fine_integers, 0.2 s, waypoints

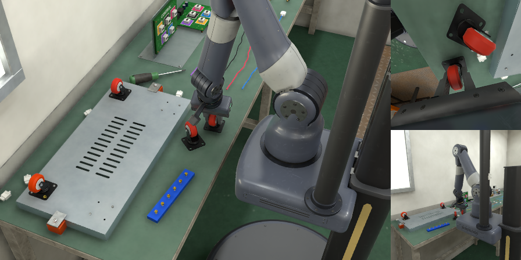R 313 -86 16, 3 -36 -93, 100 9 0, 29. Base. Camera -57 944 1049, 27 -66 -70, -92 -39 0
31325,-8583,1648,19181,21106,-3576,2850,0,0,0

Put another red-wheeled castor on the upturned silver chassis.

33266,-8671,3877,19323,20991,-3610,0,-3,0,0
